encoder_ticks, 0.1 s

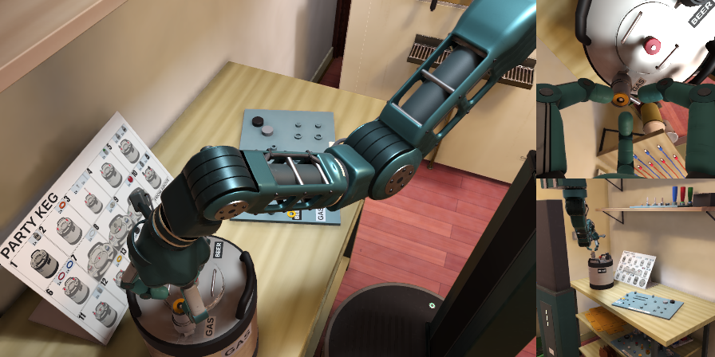R joints -44 42 77 -18 -83 -155, 506 370 1108, 0 1 -100, -96 -27 -1, 32, tips 0 -24 136, 21 12 137, -21 12 137. Torso joints 839. Base. Camera 321 665 1705, 14 -67 -73, -98 -20 0
1544,2523,2929,1844,1107,287,32,0,-24,136,21,12,137,-21,12,137,839,0,0,2048

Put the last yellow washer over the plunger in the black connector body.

1590,2494,3005,1841,1054,281,32,0,-24,136,20,12,137,-20,12,137,839,0,0,2048
